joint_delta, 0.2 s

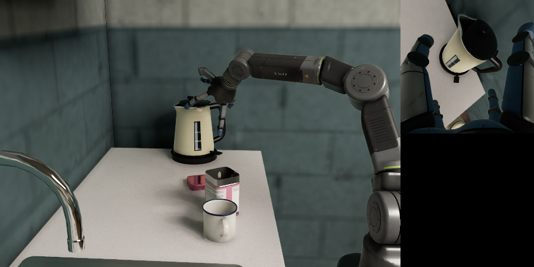R joints -114 -36 -116 72 123 -47 -48, 650 -339 225, 63 -40 -66, -60 -80 -9, 150, tips 0 -86 147, 107 0 136, 0 86 147, -114 0 129. Camera 65 935 555, 42 -86 -29, -90 -44 0

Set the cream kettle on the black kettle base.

R545542525544533503498500t500500500i505500496m500500500r499500500
